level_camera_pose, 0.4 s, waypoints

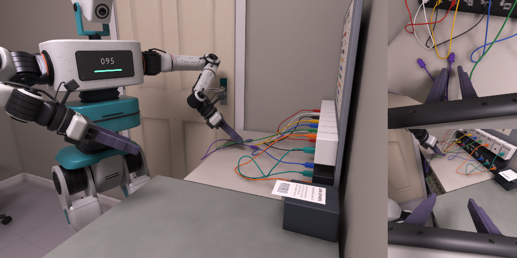R -189 227 660, 72 54 43, 51 0 -86, 80. L 184 350 1032, 70 71 0, -1 0 -100, 27. Base. Camera 1193, -1 27 96, 100 4 0
R453557415572554543551500414080 L546588508570571500499500400027 B500500500

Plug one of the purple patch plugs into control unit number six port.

L546588508571571500499500400027
